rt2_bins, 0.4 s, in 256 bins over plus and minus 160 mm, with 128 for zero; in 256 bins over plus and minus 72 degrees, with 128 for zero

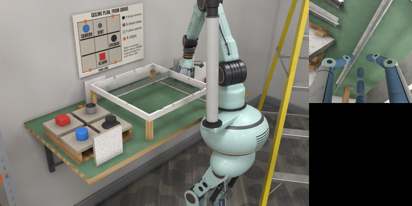R 395 -159 73, 0 9 -100, 1 100 9, 36, tips 0 -26 146, 22 13 147, -22 13 146. Base. Camera -790 1264 891, 63 -62 -47, -70 -72 0

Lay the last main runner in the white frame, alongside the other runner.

0 128 128 121 128 128 128 191 128 128 128 128 128 128 128 128 128 128 128 128
